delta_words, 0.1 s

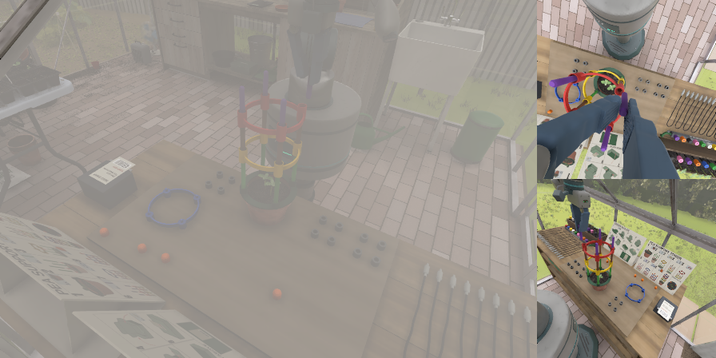R 106 274 652, 2 100 -1, 86 -2 -51, 10. Base. Camera 1533, 3 66 75, 100 -4 0

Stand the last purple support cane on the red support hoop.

R left 8 down 3 away 2 tipaway 0 close 10 B500500500
